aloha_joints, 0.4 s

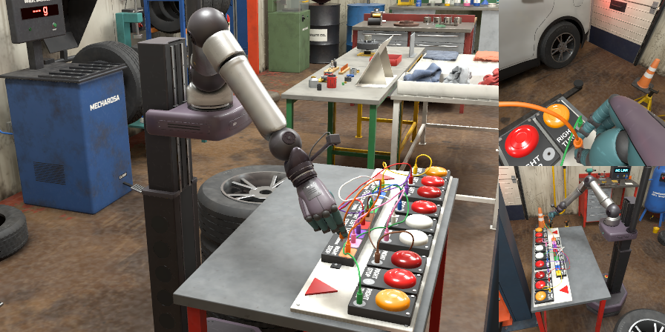R joints 63 62 29 82 77 -5 -63, 582 -405 170, 42 27 -87, 46 -89 -6, 0, tips 8 36 124, 16 56 126, 7 45 62, -10 43 56, -22 42 51. Torso joints 878. Base. Camera 877 -1640 764, -37 87 -33, 92 38 -2
[1.103, 1.084, 0.497, 1.436, 1.351, -0.080, -1.108, 0.00, 0.008, 0.036, 0.124, 0.016, 0.056, 0.126, 0.007, 0.045, 0.062, -0.010, 0.043, 0.056, -0.022, 0.042, 0.051, 0.878, 0.000, 0.000, 0.000]

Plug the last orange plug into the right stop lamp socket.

[1.274, 1.444, 0.876, 1.316, 0.868, -0.205, -1.021, 0.00, 0.016, 0.054, 0.118, 0.019, 0.039, 0.119, 0.007, 0.045, 0.063, -0.010, 0.042, 0.056, -0.021, 0.042, 0.051, 0.878, 0.000, 0.000, 0.000]
